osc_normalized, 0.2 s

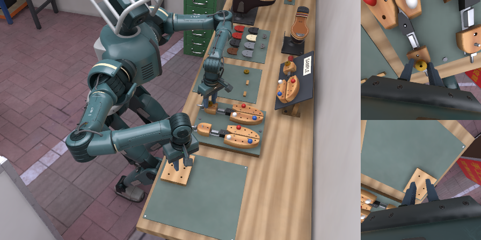R 392 -396 130, 0 0 -100, -67 -74 0, 26. L 387 0 59, 0 0 -100, -52 -85 0, 35. Base. Camera 605 -991 1058, -23 63 -74, 94 33 -1

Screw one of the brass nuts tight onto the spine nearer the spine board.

[0.000, 0.000, 0.000, 0.000, 0.000, 0.000, 0.54, -0.001, 0.001, -0.003, 0.001, 0.000, 0.695, 0.36, 0.000, 0.000, 0.000]
